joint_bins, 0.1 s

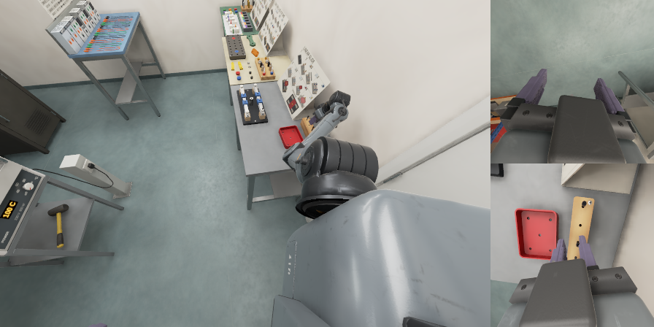R joints 5 31 123 76 -27 -94 -42, -64 -818 975, 21 -27 -94, -78 -62 0, 27. L joints 29 -2 14 75 -32 -106 20, 579 275 968, 0 0 -100, 0 -100 0, 94. Torso joints 557. Base. Head -77 60. Camera 174 -65 1673, 11 -49 -87, -98 -22 0

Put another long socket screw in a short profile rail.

127 128 130 127 127 130 126 73 128 128 128 128 128 128 128 255 128 128 128 128 128 128
